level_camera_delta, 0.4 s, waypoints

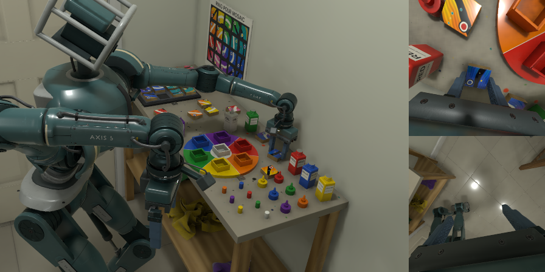R -39 623 661, 0 100 0, -17 0 -99, 110. L 337 902 1356, 0 100 1, -70 -1 72, 47. Base. Camera 923, 4 53 85, 100 -7 0

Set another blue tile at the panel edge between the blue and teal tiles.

L488443511500490500492 B500500500
